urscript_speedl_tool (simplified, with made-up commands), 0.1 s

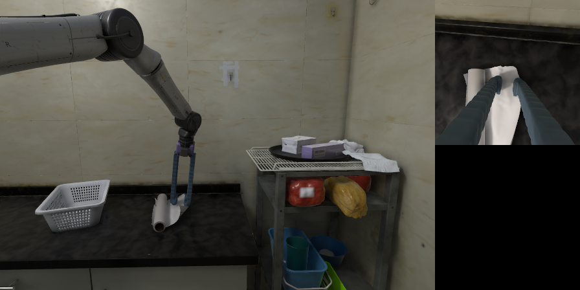R -183 458 1089, -14 96 24, 99 14 5, 32. Camera 489, 0 17 99, 100 1 0

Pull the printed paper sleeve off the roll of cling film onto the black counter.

speedl(in_tool([-0.004, -0.018, 0.002, -0.09, 0.00, -0.02]), a=5)
rq_move(212)
